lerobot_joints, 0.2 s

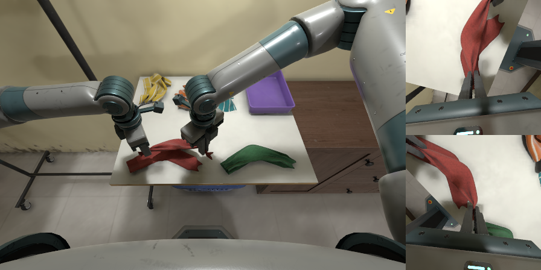R joints 99 12 -115 121 -95 66 -116, 433 -1 895, 0 -1 -100, 70 -71 1, 6. L joints 71 47 -84 135 75 -93 23, 426 196 898, 0 -1 -100, -90 -44 1, 7. Torso joints 732. Base. Head 0 56. Camera 127 2 1445, 56 0 -83, 0 -100 0
{"right_j1.pos": 98.7, "right_j2.pos": 11.9, "right_j3.pos": -115.4, "right_j4.pos": 121.1, "right_j5.pos": -95.1, "right_j6.pos": 66.2, "right_j7.pos": -116.0, "right_grip.pos": 5, "left_j1.pos": 71.0, "left_j2.pos": 47.0, "left_j3.pos": -84.2, "left_j4.pos": 134.6, "left_j5.pos": 75.1, "left_j6.pos": -92.9, "left_j7.pos": 22.7, "left_grip.pos": 5, "t1.pos": 732.0, "forward.pos": 0.0, "left.pos": 0.0, "turn_left.pos": 0.0, "pan.pos": 0.0, "tilt.pos": 56.0}

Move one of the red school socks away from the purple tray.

{"right_j1.pos": 96.7, "right_j2.pos": 6.4, "right_j3.pos": -115.1, "right_j4.pos": 118.5, "right_j5.pos": -96.0, "right_j6.pos": 66.1, "right_j7.pos": -112.5, "right_grip.pos": 5, "left_j1.pos": 68.9, "left_j2.pos": 53.4, "left_j3.pos": -84.9, "left_j4.pos": 136.4, "left_j5.pos": 72.8, "left_j6.pos": -90.5, "left_j7.pos": 18.1, "left_grip.pos": 6, "t1.pos": 730.5, "forward.pos": 0.0, "left.pos": 0.1, "turn_left.pos": 0.0, "pan.pos": 0.0, "tilt.pos": 56.0}
